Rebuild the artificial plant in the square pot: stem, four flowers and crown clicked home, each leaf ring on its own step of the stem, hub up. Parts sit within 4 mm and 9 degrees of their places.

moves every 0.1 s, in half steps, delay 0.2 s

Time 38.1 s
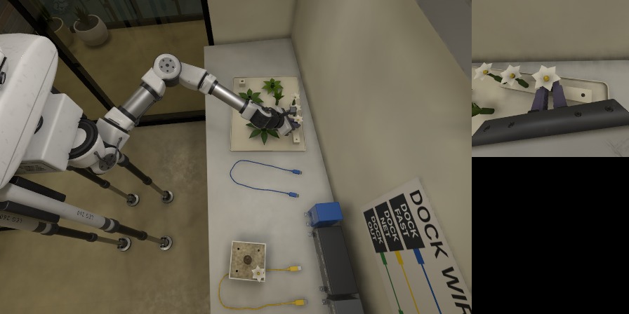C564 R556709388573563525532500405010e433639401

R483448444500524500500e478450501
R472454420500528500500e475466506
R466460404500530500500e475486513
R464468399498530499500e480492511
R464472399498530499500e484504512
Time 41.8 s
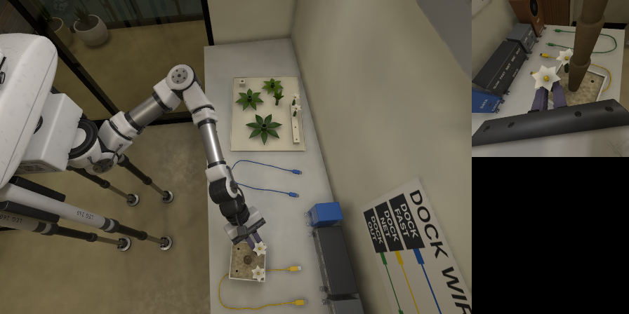C564 R507689259543563436417500444011e452635381

R500510500
R500510500
R500512500
R500512500
R500510500
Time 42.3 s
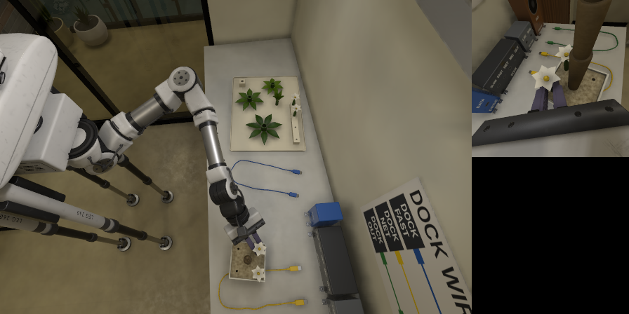C564 R507691259544563436417500444011e452637381

R500510500
R499512502
R499512502
R500510500
R500510500
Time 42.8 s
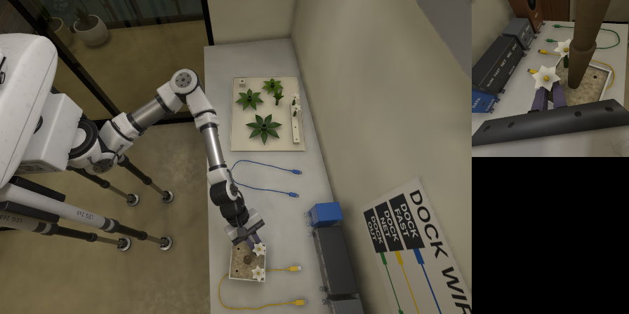C564 R507694259544563436417500444011e453640381

R500510500
R500512500
R500516500
R500520500e503506499
R500526500e503506499
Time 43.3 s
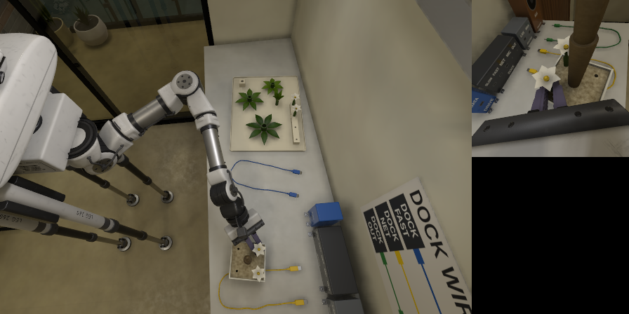C564 R507695259544562435417500444011e453642382

R500528500e504508495
R503502499500500500500
R500502500503500503500
hold
hold
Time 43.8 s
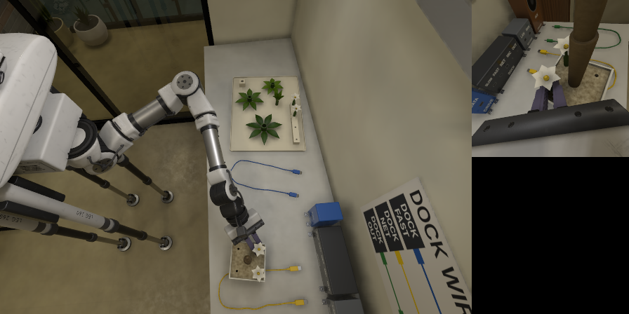C564 R507696259544562435417500444010e453642382

hold
R500502500
hold
R500498500502500501500
R500494500
hold
R500492500
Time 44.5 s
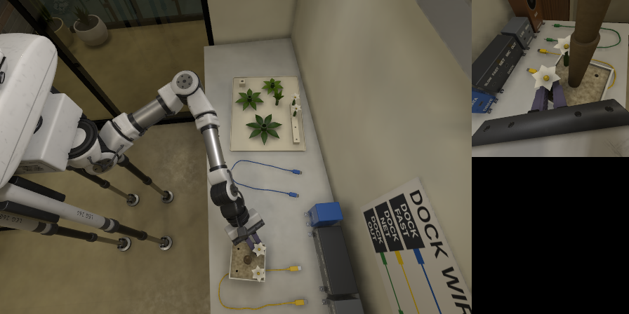C564 R507696259543562435417500444010e453641381

hold
hold
hold
R499494502
R499496502500500500512
R499500502
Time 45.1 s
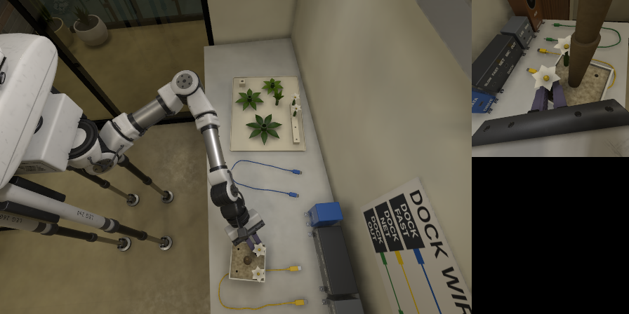C564 R507696259543563435417500444011e453640381

R497502501
hold
hold
R500502500
hold
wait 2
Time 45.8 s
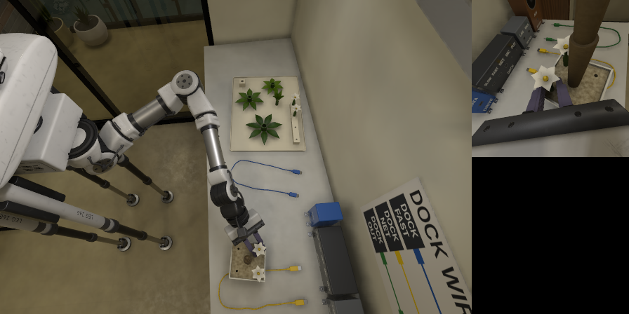C564 R507696259543563435417500444023e453641381

hold
R488492517
R479482537500498500500
R478478554500490500500
R485482568500482500500e457492551
R502490589500474500500e449498556
R517498604500468500500e443506558
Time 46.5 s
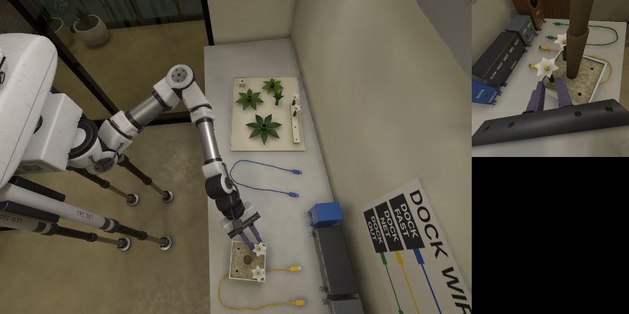C564 R503692268547563438420500440023e445639390

R528506609500466500500e445514554
R534508610500466500500e449516545
R538512611500466500500e448512542
R539514609500466500500
R539514608502466501500
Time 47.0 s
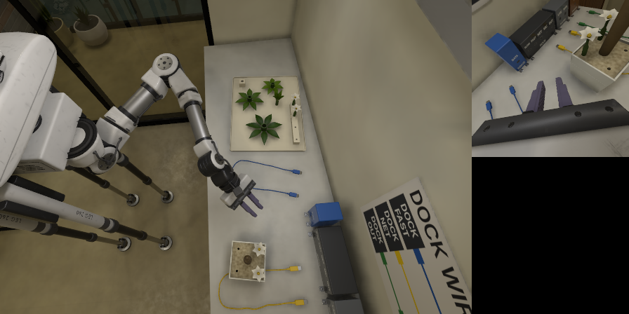C564 R509692296563563454441500419023e430641404

R541514608502468501500
R541514608500468500500e467516520
R541516608500466500500e469514519
R539516608500466500500e476516514
R541516608500466500500e479516513
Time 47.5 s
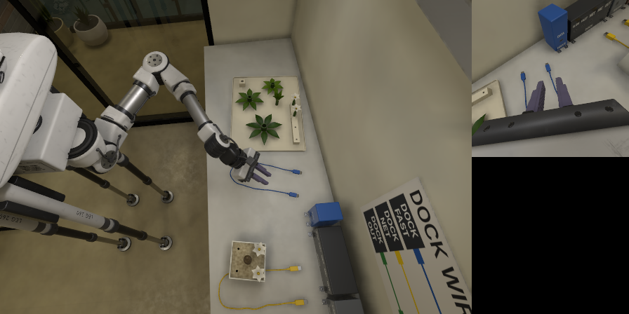C564 R520696326574563475469500405023e420646411

R539514608500466500500e486512507
R539516608503466499500e491516505
R539516608503466499500e497518503
R539514608500466500500e499518502
R538514607500466500500e505514498
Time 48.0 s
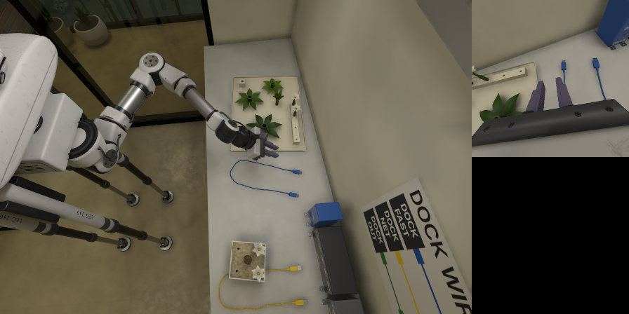C564 R531700355578563500500500400023e416650413

R537516609500466500500e505512498
R538514607501468498500e508512497
R535514603503470499500
R530510590502476501500
R524510574500484500500
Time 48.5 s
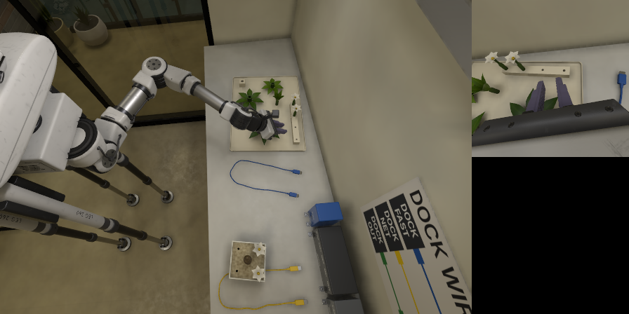C564 R541704384574563523530500405023e419654412

R516504551501490498500
R510502531
R505502513
R501502507
R501500503
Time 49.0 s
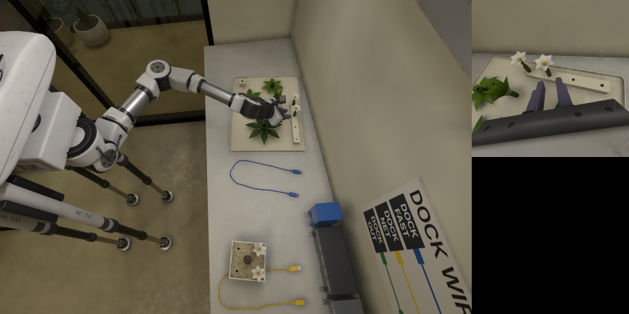C564 R546706399571562532541500409023e420656411

hold
hold
hold
R515510505
R530520511
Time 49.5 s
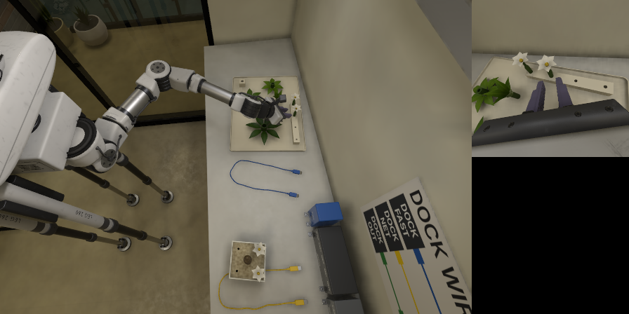C564 R546706400571562532541500409023e420656411

R537526515
R537524515
R532518512
R522514510
hold
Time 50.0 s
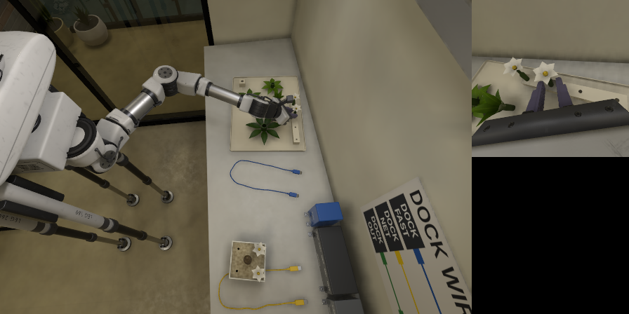C564 R555712403571563532541500409023e427660407

hold
hold
hold
R502500501500500500477
hold
R500500500
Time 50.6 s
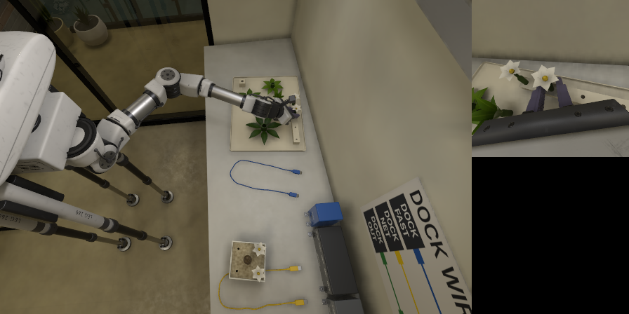C564 R556713404571562532541500409023e428661407

hold
hold
hold
hold
hold
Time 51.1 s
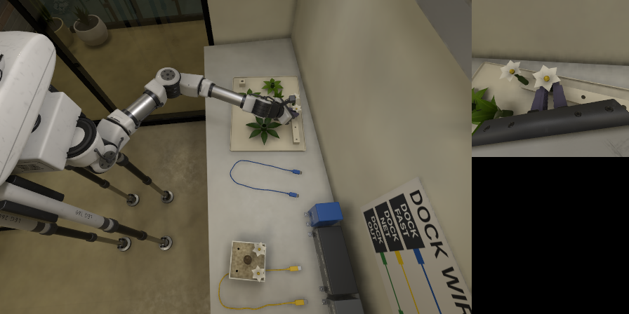C564 R556713404571562532541500409011e428661407

R500480500
R501462498
R499462488500504500500
R494474473500510500500
R484480447499516502500
R474480421498520499500
